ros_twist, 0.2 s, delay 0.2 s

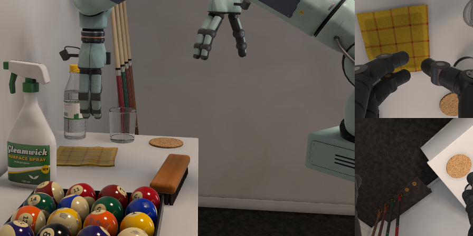R 636 40 266, 0 0 -100, 0 100 0, 152, tips 0 -92 177, 15 90 178, -15 90 178. L 707 451 119, -1 0 -100, 74 -67 0, 16, tips 0 22 176, 15 -16 177, -15 -16 177. Camera -402 1188 403, 71 -67 -22, -68 -73 4

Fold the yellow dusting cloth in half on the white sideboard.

right_twist: {linear: {x: 0.000, y: 0.000, z: 0.000}, angular: {x: 0.00, y: 0.00, z: 0.00}}
right_gripper: {position: 0.152}
right_thumb: {thumb_x: 0.000, thumb_y: 0.000, thumb_z: 0.000}
right_index: {index_x: 0.000, index_y: 0.000, index_z: 0.000}
right_middle: {middle_x: 0.000, middle_y: 0.000, middle_z: 0.000}
left_twist: {linear: {x: 0.024, y: -0.005, z: -0.120}, angular: {x: 0.00, y: 0.00, z: 0.00}}
left_gripper: {position: 0.010}
left_thumb: {thumb_x: 0.000, thumb_y: 0.015, thumb_z: 0.010}
left_index: {index_x: 0.000, index_y: -0.023, index_z: 0.009}
left_middle: {middle_x: 0.000, middle_y: -0.023, middle_z: 0.009}
